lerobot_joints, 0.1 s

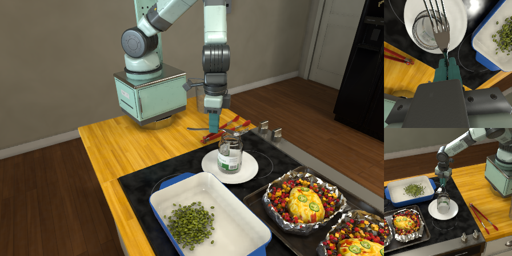R joints -32 47 -47 107 46 48 -79, 469 -47 183, 0 0 -100, 63 -78 0, 7. Camera 990 -536 611, -68 52 -52, 62 78 -2
{"j1.pos": -31.7, "j2.pos": 46.7, "j3.pos": -46.9, "j4.pos": 107.1, "j5.pos": 46.2, "j6.pos": 47.7, "j7.pos": -79.0, "grip.pos": 7}

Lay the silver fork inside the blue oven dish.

{"j1.pos": -28.2, "j2.pos": 51.8, "j3.pos": -48.8, "j4.pos": 100.6, "j5.pos": 49.2, "j6.pos": 51.5, "j7.pos": -72.3, "grip.pos": 0}
